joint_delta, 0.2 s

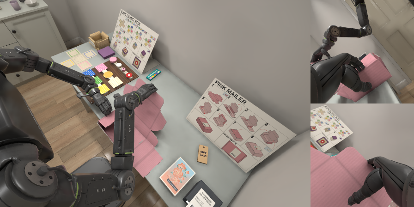R joints 22 13 -45 105 -11 -61 39, 545 0 204, 40 9 -91, 89 22 41, 81, tips 13 -10 103, 17 101 99, 3 90 106, -10 90 102, -23 88 86. L joints 29 51 -75 82 -27 51 58, 349 131 65, -5 -59 -80, -2 80 -59, 42, tips 13 -12 105, 17 -67 106, 3 -67 105, -10 -67 102, -23 -69 92. Torso joints 861. Base. Camera 218 -381 858, 41 39 -82, 74 -67 5

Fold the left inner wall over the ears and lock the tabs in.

R443510495609474430489497i501485507m500501500l500500500 L505494491491489490512485i499500500m500525494r500500500l500499500 T498 B500500500
